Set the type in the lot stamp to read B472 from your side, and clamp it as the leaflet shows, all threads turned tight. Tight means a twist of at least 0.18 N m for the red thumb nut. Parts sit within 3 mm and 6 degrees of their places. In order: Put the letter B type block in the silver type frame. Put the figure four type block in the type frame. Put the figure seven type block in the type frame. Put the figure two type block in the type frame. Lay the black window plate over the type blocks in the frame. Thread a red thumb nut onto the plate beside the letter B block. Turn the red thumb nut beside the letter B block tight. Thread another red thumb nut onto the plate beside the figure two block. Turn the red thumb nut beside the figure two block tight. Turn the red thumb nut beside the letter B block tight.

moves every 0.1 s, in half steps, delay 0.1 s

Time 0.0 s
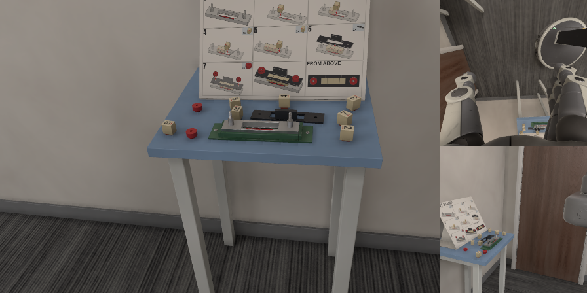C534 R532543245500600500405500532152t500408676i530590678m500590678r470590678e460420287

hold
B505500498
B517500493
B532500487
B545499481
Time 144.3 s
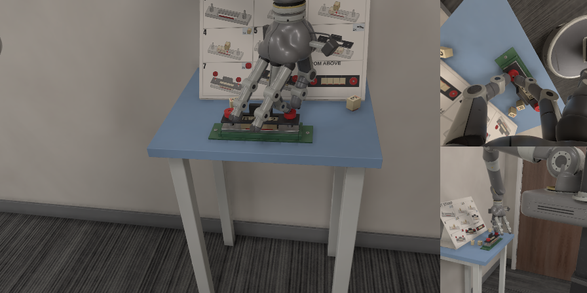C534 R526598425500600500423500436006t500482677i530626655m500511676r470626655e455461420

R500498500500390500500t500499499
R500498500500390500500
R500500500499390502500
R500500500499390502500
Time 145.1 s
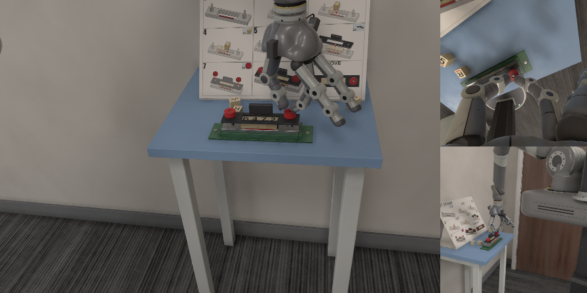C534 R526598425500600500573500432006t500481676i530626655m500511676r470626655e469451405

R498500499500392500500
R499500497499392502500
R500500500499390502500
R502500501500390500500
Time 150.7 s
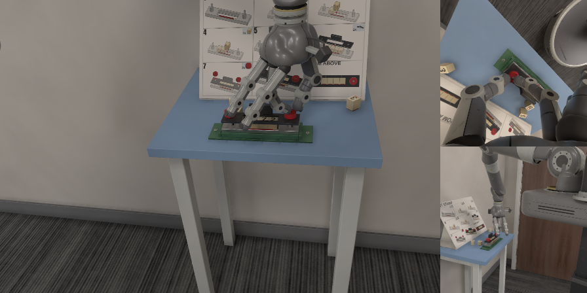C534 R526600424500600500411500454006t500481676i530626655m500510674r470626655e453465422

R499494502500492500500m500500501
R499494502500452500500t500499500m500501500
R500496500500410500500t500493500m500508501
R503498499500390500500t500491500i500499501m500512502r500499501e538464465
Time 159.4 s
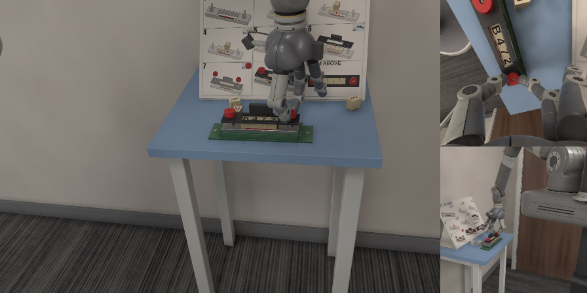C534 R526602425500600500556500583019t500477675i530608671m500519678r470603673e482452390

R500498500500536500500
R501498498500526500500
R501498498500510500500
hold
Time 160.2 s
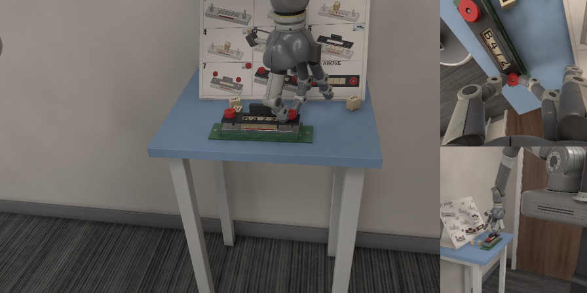C534 R526602425500600501569500572019t500477675i530608670m500519678r470603673e481452392

R498494499498444499500t500497500m500502500
R500498500498432499500t500496499m500502499r500499501
R498504499500436500500i500501499m500503499r500500501
R499504497500460500500t500498500i500502499r500502499
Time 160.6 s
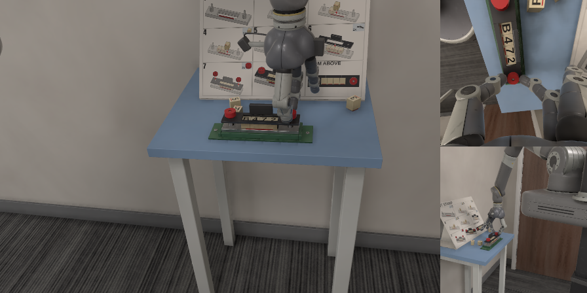C534 R526602425500600500534500594026t500473675i530608670m500522678r470603673e483451389

Rt500500501i500506496m500503500r500507496
R499500502i500507495r500512492
Ri500508494r500509494
Rt500499500i500508494r500512491
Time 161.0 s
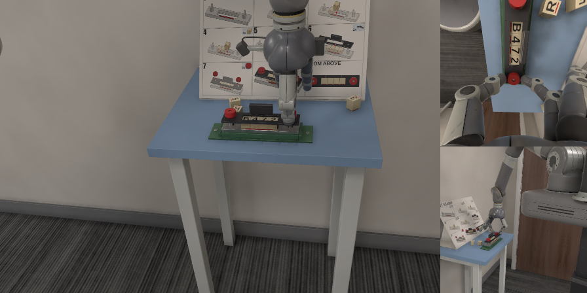C534 R526602425500600500523500597030t500472676i530612668m500525678r470608670e484452387

Rt500499500i500509493r500507495
Rt500505500i500509492m500496500r500511490
R502498501r500508493
Rm500496500
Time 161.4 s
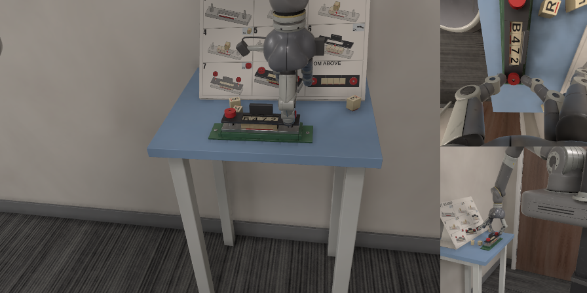C534 R526602425500600500524500597030t500472676i530621661m500525678r470618663e484452387

Rt500502500m500496500
R500500500499502502500m500499500
Rt500511496i500501499m500485495r500497502
R500500500500516500500t500521491i500498502m500471486r500494505
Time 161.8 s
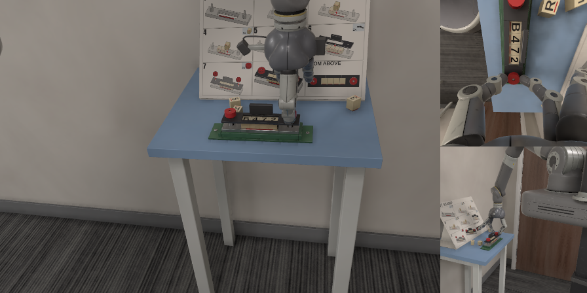C534 R526602425500600500524500597023t500476676i530621660m500522678r470625657e484452387

R501500498501536498500t500528487i500494505m500461479r500493506
R500498500500544500500i500493506m500462480r500492506
R500498500500542500500i500492506r500492506
R500498500500530500500i500493505r500492506
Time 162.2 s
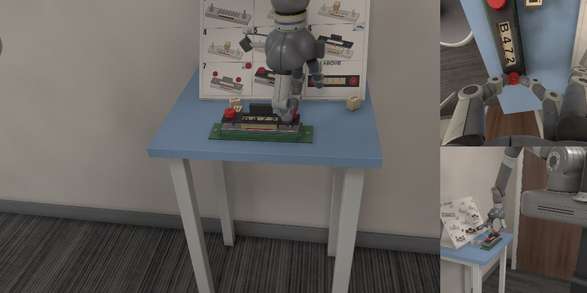C534 R526602425500600500548500588019t500478675i530615666m500520677r470616664e483452389

R501498498500514500500i500495504r500492505
Ri500495503r500492505
R500498500500502500500i500497502r500492505
Rr500492505
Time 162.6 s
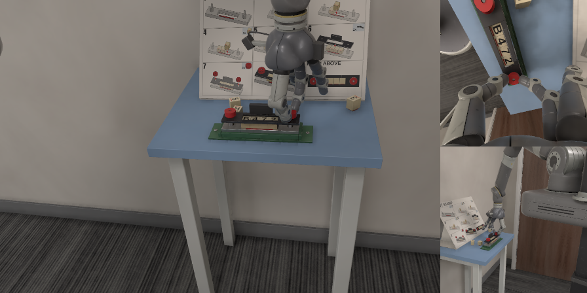C534 R526602425500600500556500583019t500478675i530606672m500520677r470607670e482452390

Rt500513495i500504498m500479492r500498501
Rt500501500m500499500r500504497
R500498500500488500500t500498500m500501500
R497496501500464500500t500497500m500502500
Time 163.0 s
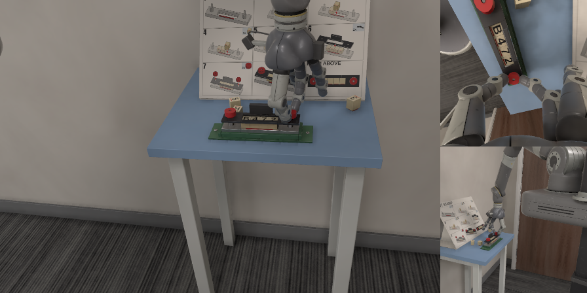C534 R526602425500600500555500583021t500477676i530607671m500522678r470605671e482452390

R497496501500448500500t500497499i500500501m500502499
R500502500500442500500
R500504500500454500500t500499500i500500501
R500504500500480500500t500499500i500502499r500502499
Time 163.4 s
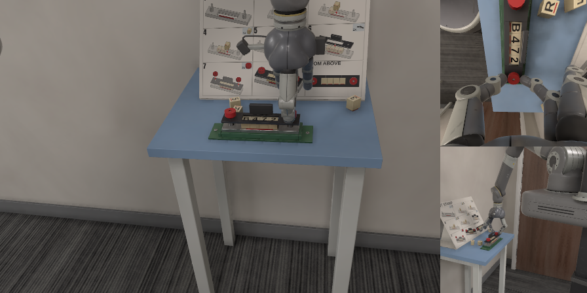C534 R526602425500600500520500598026t500474675i530608670m500524677r470607669e484452387

Ri500507495m500501501r500506496
Rt500498501i500511491r500511493
Rm500502501r500511492
Rt500503501i500513489m500496501r500512491
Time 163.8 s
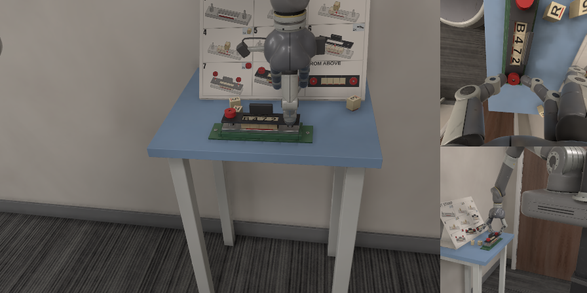C534 R526602425500600500515500599028t500473675i530613667m500525678r470615664e485452386

Rt500504500m500496500
R502500501t500505500m500495500
Rt500505500m500494500
Rt500505498i500504496m500491497r500499501
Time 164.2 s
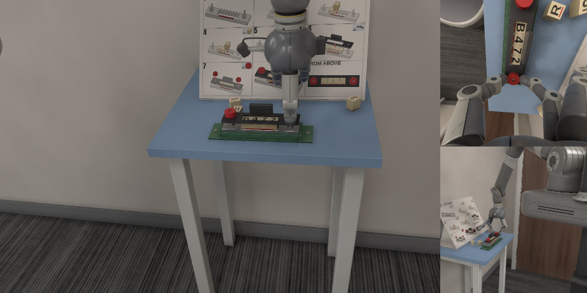C534 R526602425500600500515500599023t500476676i530620661m500522678r470625657e485452386

R500500500500502500500t500515494i500500499m500477490r500496503
R500500500500522500500t500524489i500497503m500464481r500492506
R501500498500552500500t500526488i500494504m500461479r500492506
R501498498500560500500t500527488i500494504m500461479r500492506
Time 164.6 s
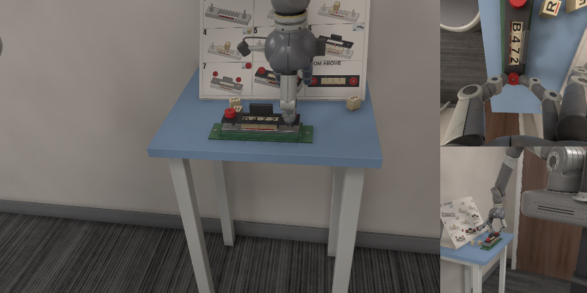C534 R526603425500600500522500598020t500477676i530617664m500520678r470620661e485452387

R500498500500550500500i500493505r500492506
R499498502500532500500i500492505r500492505
R500498500500514500500i500492505r500492505
Ri500493504r500492505
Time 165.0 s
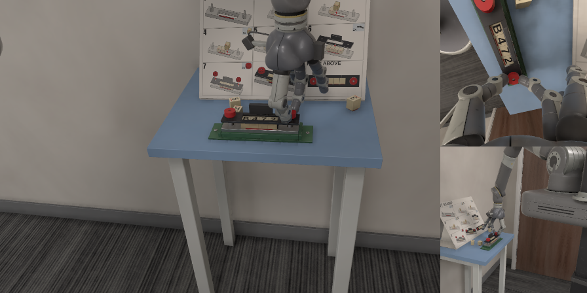C534 R526602425500600500556500583018t500478675i530608670m500520678r470609668e482452390

Ri500493504r500492505
Ri500494503r500492505
Rt500513495i500499501m500479492r500498501
Rt500499500i500504498m500499500r500505497
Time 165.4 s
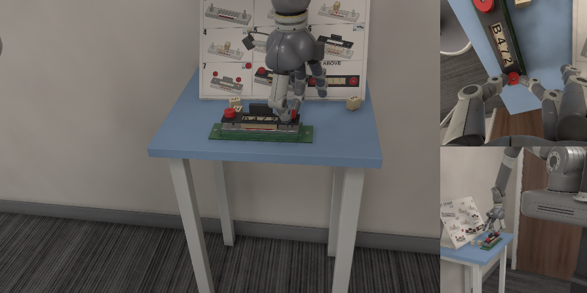C534 R526602425500600500556500583018t500478675i530601674m500520678r470602673e482452390

Rt500498500m500501500
Rt500498500m500502500
Rt500497500m500503500
Rt500496500i500506496m500505500r500506496
Rt500495500i500512491r500512492
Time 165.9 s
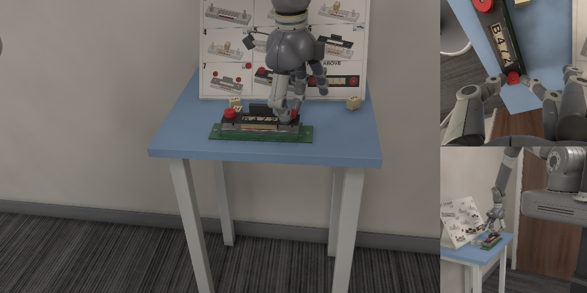C534 R527602425500600500557500582025t500474676i530604672m500522678r470606670e482452390

Rt500498500i500513491r500514490
Rt500499500i500514490r500512491
Ri500510492r500508494
Rr500505496
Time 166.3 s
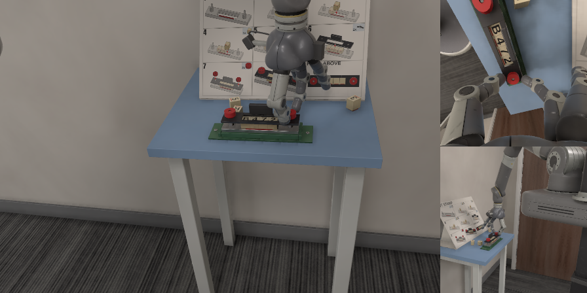C534 R526602425500600500557500582033t500471676i530618663m500527678r470619661e482452390

Ri500503497
R500488500
R497468501500498500500i500501499
R482460504500490500500
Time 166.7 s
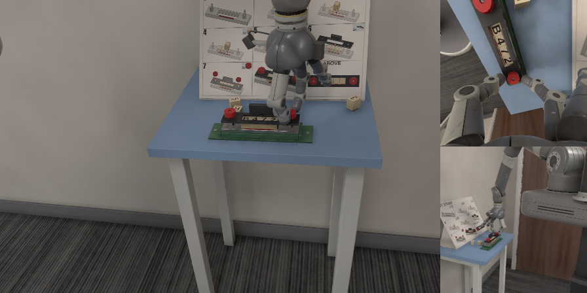C534 R527601425500600500557500582033t500471676i530624658m500527678r470624657e482451390

R455466509500478500500
R432478515498466499500
R419490518498452499500
R412498519499446502500
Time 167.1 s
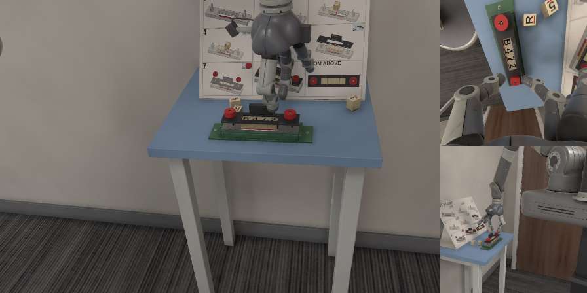C534 R520594426500600501547499588033t500471676i530624657m500527678r470624657e477442390

R415502518499448502500
R422510517500458500500
R432524515500470500500
R455532509500482500500
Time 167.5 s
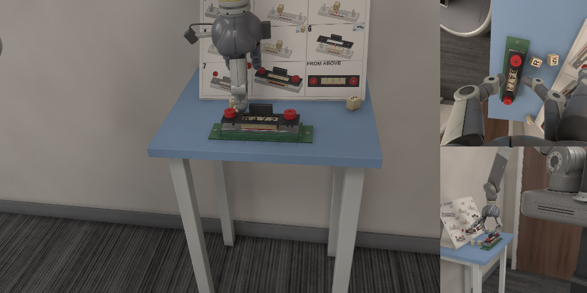C534 R499595431500600500506500600033t500471676i530624657m500527678r470624657e472438393

R481536502
R498528499
R502512501
hold
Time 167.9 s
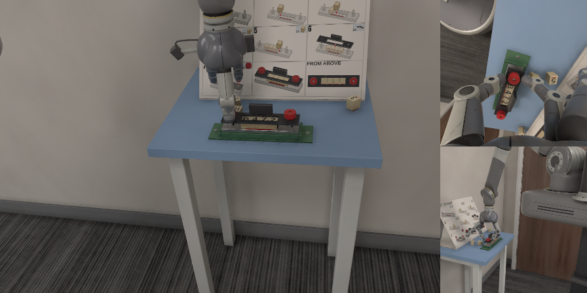C534 R494602432500600500498500600033t500471676i530624657m500527678r470624657e471443398

hold
R502500501t500505500m500495500
R504502502
Rm500495500
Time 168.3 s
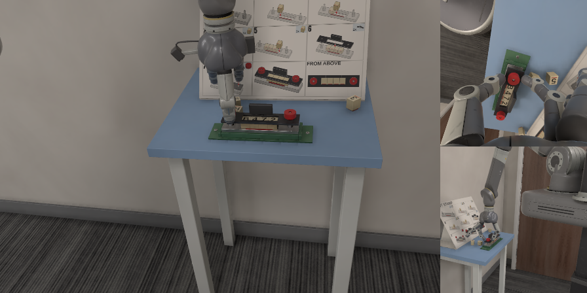C534 R494602432500600500498500600031t500471676i530624657m500526678r470624657e471443398

R500500500500502500500t500505500m500495500
Rt500500501m500495500
R500500500500508500500t500504499m500493498
R500500500500540500500t500514494i500495504m500478490r500497503
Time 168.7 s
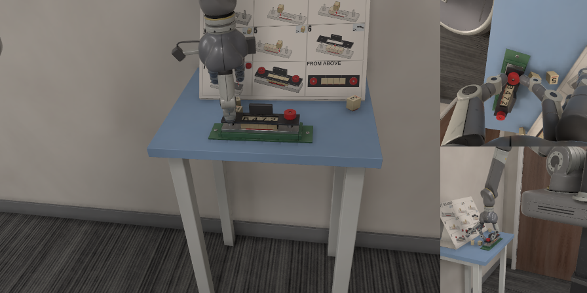C534 R494602432500600500499500600023t500475676i530624657m500521679r470624657e471443398

R501502498500568500500t500524489i500493506m500465481r500493506
R501500498500562500500t500527488i500492506m500461479r500492506
R498498499500542500500t500527488i500492506r500492506
R498498499500522500500i500492506r500492506
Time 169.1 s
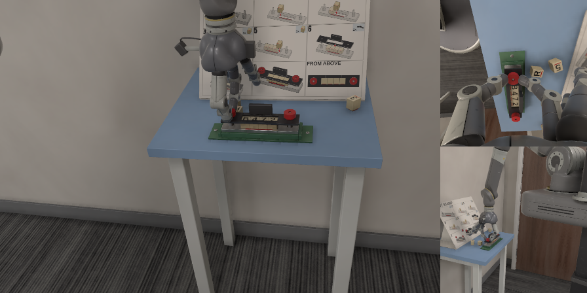C534 R494603432500600500536500593019t500477675i530618662m500519677r470619662e469443400

Ri500492505r500492505
Ri500492505r500492505
Ri500492505r500492505
Rt500520492i500495503m500470486
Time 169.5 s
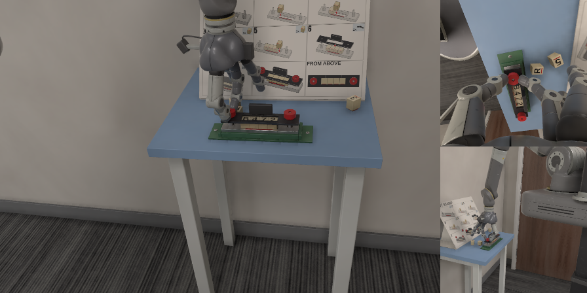C534 R494602432500600500545500589019t500477675i530610668m500519677r470610668e468443401

Rt500507498i500501499m500489497r500501500
Rt500499500i500505497m500501500r500504497
Rt500498500m500502500
Rt500497500m500502500
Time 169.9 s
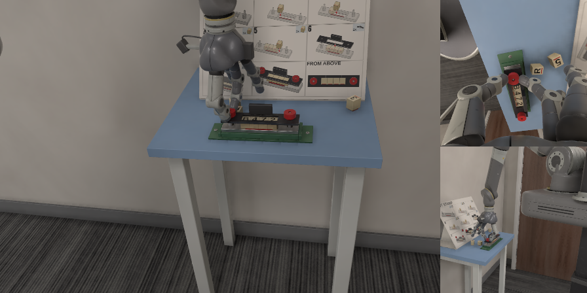C534 R494602432500600500545500589021t500477676i530607670m500521678r470607670e468443401

Rt500496500m500503500
Rt500487500i500508495m500513500r500508495
Ri500511492m500513500r500510493
Rt500491500i500512491m500510500r500511492
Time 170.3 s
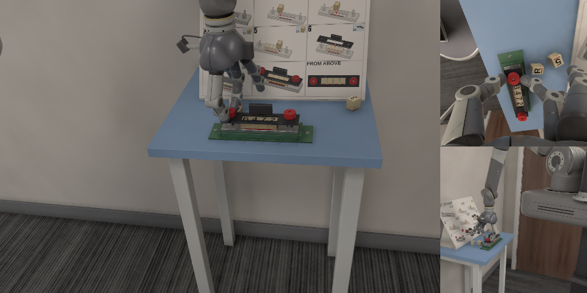C534 R494602432500600500545500589031t500471676i530611667m500526678r470610668e468443401

Rr500509493
Ri500505496m500501500
Rr500504497
Ri500502498
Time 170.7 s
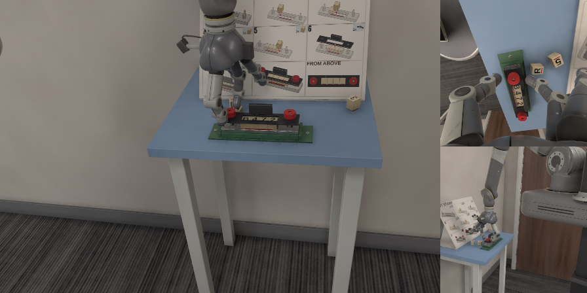C534 R494602432500600500545500589049t500463676i530624658m500535678r470624658e468443401

hold
R500496500
R501480498
R499458497
R498432490
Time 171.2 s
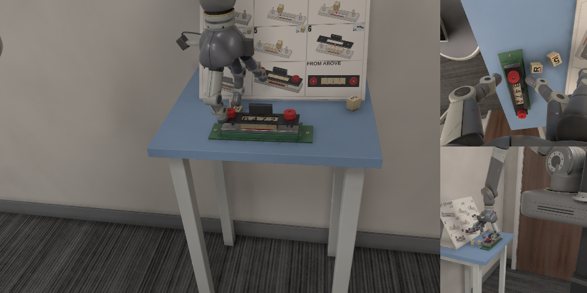C534 R494599432500600500545500589049t500463676i530624657m500535678r470624657e467441400

R497412483
R496406478
R496410478
R496432482
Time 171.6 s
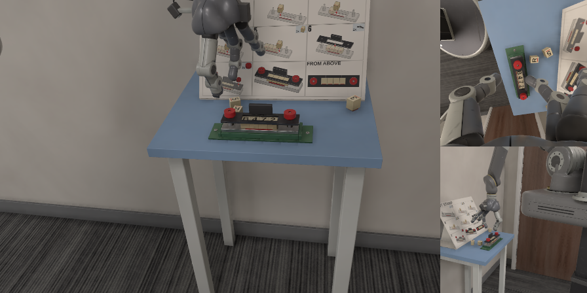C534 R493583429501600501545499589050t500463676i530624657m500535678r470624657e462427392

R496458489
R498482495
hold
hold
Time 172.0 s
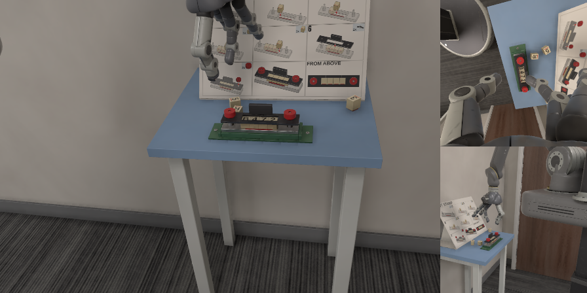C534 R492572426500600501545499589050t500463676i530625657m500535678r470624657e458419387

hold
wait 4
R500502500
hold
hold
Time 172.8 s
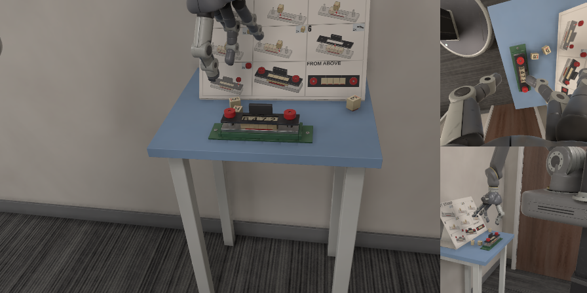C534 R493573426500600500545500589050t500463676i530625657m500535678r470624657e458419387

hold
hold
hold
hold
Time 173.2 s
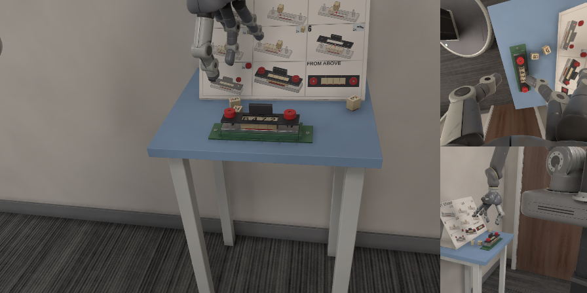C534 R493573426500600500545500589050t500463676i530625657m500535678r470624657e458419387

hold
hold
hold
hold
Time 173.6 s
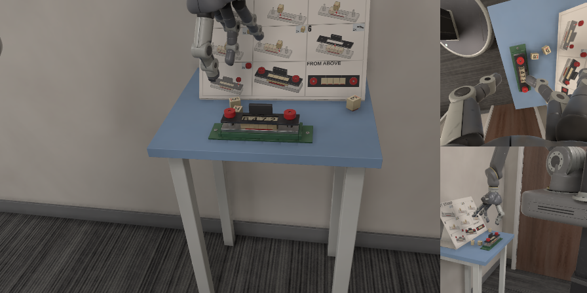C534 R493573426500600500545500589050t500463676i530625657m500535678r470624657e458419387

done
